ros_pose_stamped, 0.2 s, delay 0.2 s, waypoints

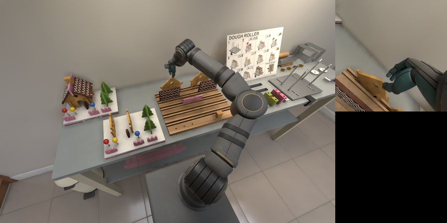R 592 -80 1011, 0 0 -100, 100 1 0, 16, tips 13 25 104, 17 54 106, 3 54 105. Base. Head -18 52. Camera 11 135 1467, 59 -19 -79, -31 -95 0
pose: {position: {x: 0.5919, y: -0.0798, z: 1.0114}, orientation: {x: -0.705, y: -0.709, z: -0.001, w: 0.000}}
gripper: {position: 0.0160}
thumb: {thumb_x: 0.0130, thumb_y: 0.0252, thumb_z: 0.1044}
index: {index_x: 0.0175, index_y: 0.0539, index_z: 0.1058}
middle: {middle_x: 0.0031, middle_y: 0.0535, middle_z: 0.1047}
base: {forward: 0.0000, left: 0.0000, turn_left: 0.000}
head: {pan: -0.314, tilt: 0.907}

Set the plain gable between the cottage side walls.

pose: {position: {x: 0.5919, y: -0.0798, z: 0.9814}, orientation: {x: -0.705, y: -0.709, z: -0.001, w: 0.000}}
gripper: {position: 0.0169}
thumb: {thumb_x: 0.0132, thumb_y: 0.0252, thumb_z: 0.1045}
index: {index_x: 0.0175, index_y: 0.0538, index_z: 0.1058}
middle: {middle_x: 0.0031, middle_y: 0.0528, middle_z: 0.1047}
base: {forward: -0.0001, left: 0.0000, turn_left: 0.000}
head: {pan: -0.311, tilt: 0.902}
